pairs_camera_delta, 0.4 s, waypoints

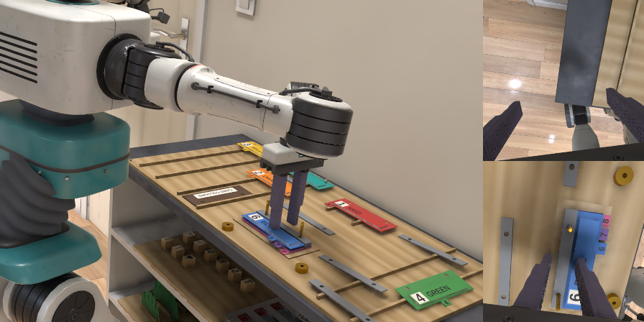R 87 121 1299, -11 93 35, -80 12 -59, 36. L -281 -172 1631, -11 93 35, 79 30 -54, 128. Base. Camera 1399, 11 -93 -35

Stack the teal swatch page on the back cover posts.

R: position x=+4 y=-21 z=+2
